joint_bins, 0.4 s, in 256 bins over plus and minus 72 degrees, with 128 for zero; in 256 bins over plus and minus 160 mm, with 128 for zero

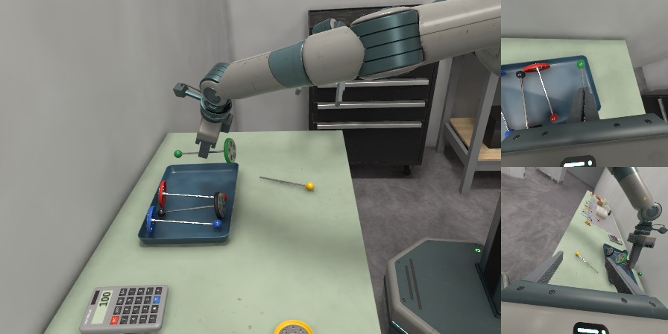R joints 39 21 -40 111 -101 66 -51, 552 85 188, 5 90 -43, 94 11 33, 105. L joints 90 38 -111 63 -63 42 18, 836 278 108, 37 -38 -85, -1 -91 41, 4. Torso joints 777. Camera 508 1147 609, 20 -83 -52, -98 -19 -7

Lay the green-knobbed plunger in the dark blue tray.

128 128 128 128 128 128 128 209 119 124 126 118 126 121 133 0 129
